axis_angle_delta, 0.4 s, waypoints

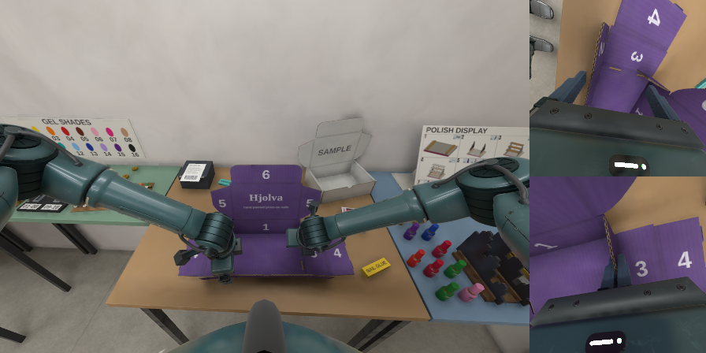R 481 -116 852, 45 0 -89, -1 -100 0, 3. L 403 102 899, 28 4 -96, 95 13 28, 105. Base. Head 0 40. Camera 111 0 1433, 77 0 -64, 0 -100 0

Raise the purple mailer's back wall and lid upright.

right position: 0.1 -0.2 -1.2; rotation: -0.08 1.00 -0.05 1.7; gripper: 0.5
left position: 0.3 -0.1 -0.3; rotation: 0.03 0.65 0.76 1.0
base: 0.0 0.0 0.0
